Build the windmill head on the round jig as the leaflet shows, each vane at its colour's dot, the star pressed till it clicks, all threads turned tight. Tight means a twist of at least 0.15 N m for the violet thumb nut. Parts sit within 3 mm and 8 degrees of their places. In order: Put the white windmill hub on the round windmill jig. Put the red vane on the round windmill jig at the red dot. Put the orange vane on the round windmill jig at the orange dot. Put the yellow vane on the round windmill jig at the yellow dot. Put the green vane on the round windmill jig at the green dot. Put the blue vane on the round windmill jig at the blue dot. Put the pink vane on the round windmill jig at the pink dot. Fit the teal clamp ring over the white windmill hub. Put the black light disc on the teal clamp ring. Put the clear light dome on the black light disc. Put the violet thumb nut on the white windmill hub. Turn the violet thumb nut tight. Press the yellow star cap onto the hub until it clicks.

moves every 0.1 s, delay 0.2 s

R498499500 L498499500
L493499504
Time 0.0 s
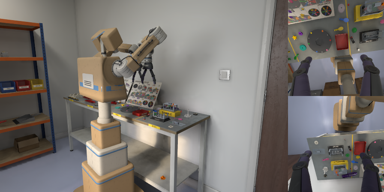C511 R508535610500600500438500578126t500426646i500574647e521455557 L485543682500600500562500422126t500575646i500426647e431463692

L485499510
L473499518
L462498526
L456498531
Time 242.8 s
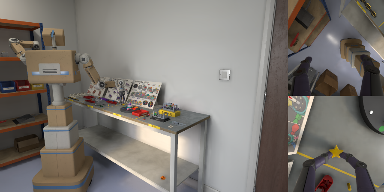C511 R440612756500600500467500406016t500483646i500516647e387555721 L201524786500600500600500500126t500575646i500426647e169449743

R507464479505501491500t500512496i500482493
R512469471503502492500t500514495i500480492
R518479464501503495500t500515494i500477490
R521487459500503497500t500517493i500475489
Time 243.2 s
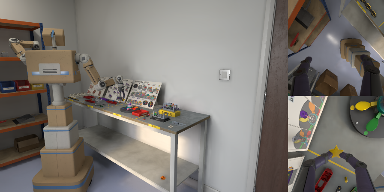C511 R442598751511599506466509406016t500484646i500516646e390555708 L201524786500600500600500500126t500575646i500426647e169449743

R524493454499504498500t500514494i500478491
R524497453498504500500t500516493i500476489
R525499452497504503500
R524499454496503507500i500475489
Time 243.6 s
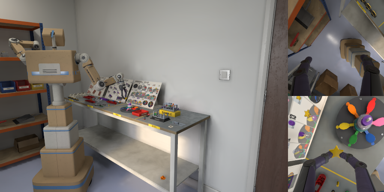C511 R450592735517598506462512408016t500484646i500516646e392554700 L201524786500600500600500500126t500575646i500426647e169449743

R523500458496503511500
R519500466497503512500
R512500477499502508500
R506500486
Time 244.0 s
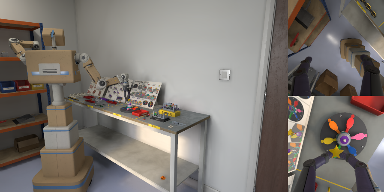C511 R459592716508600502457505410015t500484646i500516646e398551699 L201524786500600500600500500126t500575646i500426647e169449743

R502499493t500514494i500479491
R500498497t500509497i500486495
Rt500508497i500488496
hold
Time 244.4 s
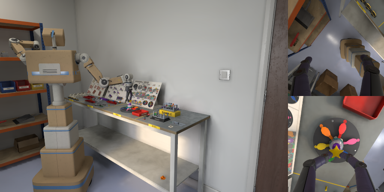C511 R463593710500600501456501410015t500484646i500516647e402548700 L201524786500600500600500500126t500575646i500426647e169449743

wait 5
R499499499
hold
hold
hold
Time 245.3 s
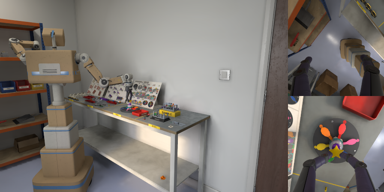C511 R463593709501600501455501410016t500484646i500516647e402548700 L201524786500600500600500500126t500575646i500426647e169449743

hold
R499499500
R499500500
R499501500
R499501499
R499501499
R499501499
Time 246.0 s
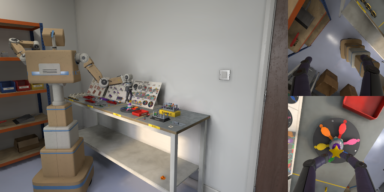C511 R463594710500600501455501410016t500484646i500516647e402548700 L201524786500600500600500500126t500575646i500426647e169449743

R499501499
R499501499
R499501499
R499501499
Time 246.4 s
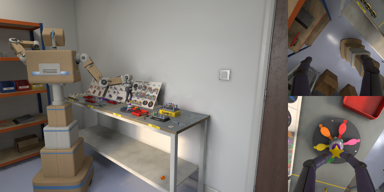C511 R463595710501600501455501410016t500484646i500516647e402548701 L201524786500600500600500500126t500575646i500426647e169449743

hold
hold
hold
R499499500t500510496i500485494
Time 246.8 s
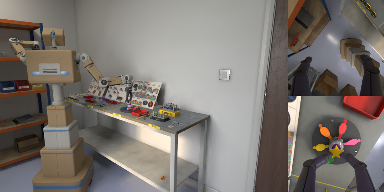C511 R463595710500600501455501410016t500484646i500516647e401548701 L201524786500600500600500500126t500575646i500426647e169449743

R499501500i500484493
R499503499
R499503499
R499503499t500511496i500483493
R499504499t500513495i500480492
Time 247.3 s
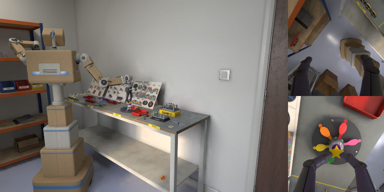C511 R463596710501600501455501410016t500484646i500516646e401548702 L201524786500600500600500500126t500575646i500426647e169449743

R499504499t500516494i500477490
R499505499t500518492i500474488
R499505499t500519491i500471486
Rt500521490i500468484
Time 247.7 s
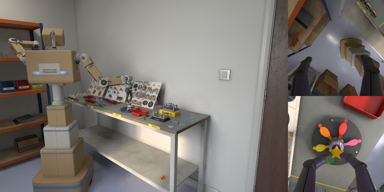C511 R463597710501600501455501410015t500484646i500516646e401549702 L201524786500600500600500500126t500575646i500426647e169449743

hold
hold
R500499499500500500500
hold
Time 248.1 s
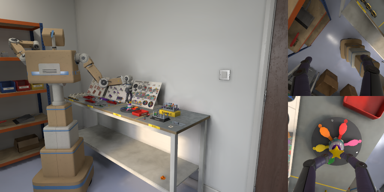C511 R463597710501600501455501410015t500485645i500516646e401549703 L201524786500600500600500500126t500575646i500426647e169449743

hold
hold
hold
R500499499
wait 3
Rt500517493i500474488
Rt500506498i500490497
Rt500499500i500501500
Rt500497500i500503500
Rt500495500i500504500
Rt500493500i500506500
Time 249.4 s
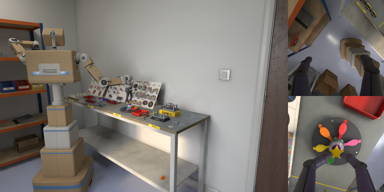C511 R463596710501600501455501410017t500484646i500517647e401548702 L201524786500600500600500500126t500575646i500426647e169449743

Ri500506500
Ri500504500
R499498499500500499500t500499500i500501500
R498497499500500494500
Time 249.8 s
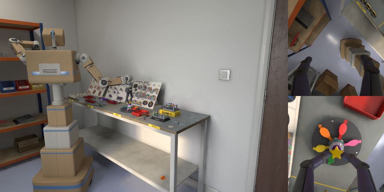C511 R463597710501600501455501410027t500478646i500522647e401549702 L201524786500600500600500500126t500575646i500426647e169449743

R496494499500500488500
R495488499500500485500
R493483499500500486500
R487478498500500489500
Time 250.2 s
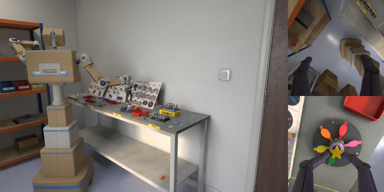C511 R463596710509600500456504410032t500476646i500524646e397551700 L201524786500600500600500500126t500575646i500426647e169449743

R480475498501500492500
R475476498501500493500
R472481498501500494500
R476486499500500496500
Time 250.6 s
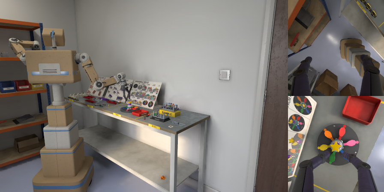C511 R458588710526596500457512410032t500476646i500524646e389553690 L201524786500600500600500500126t500575646i500426647e169449743

R484491499500500498500
R492495499
R498498499501499500500
R500499499
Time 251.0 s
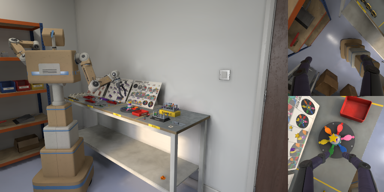C511 R449581710533594500458515411032t500476646i500524646e384552679 L201524786500600500600500500126t500575646i500426647e169449743

R500499499500500500500
hold
hold
hold
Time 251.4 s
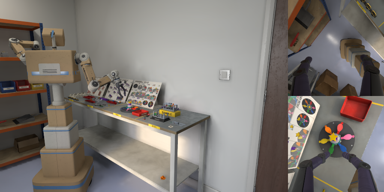C511 R448581710533594501458515410032t500476646i500524646e383552678 L201524786500600500600500500126t500575646i500426647e169449743

hold
hold
R501499499
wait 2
R500499499
hold
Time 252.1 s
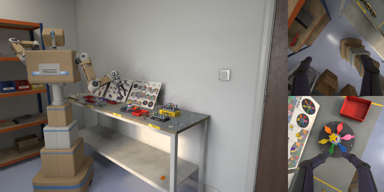C511 R449581710533594500458515410032t500476646i500524646e383552679 L201524786500600500600500500126t500575646i500426647e169449743

hold
hold
hold
hold
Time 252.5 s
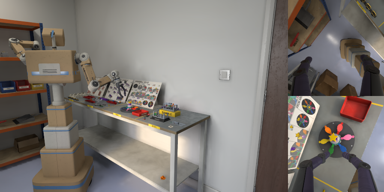C511 R449581710533594500458515410032t500476646i500524646e383552679 L201524786500600500600500500126t500575646i500426647e169449743

hold
hold
hold
hold
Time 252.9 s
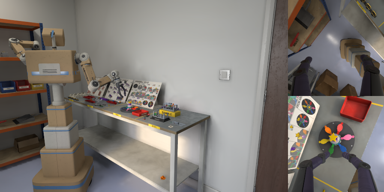C511 R449581710533594500458515410032t500476646i500524646e383552679 L201524786500600500600500500126t500575646i500426647e169449743

done
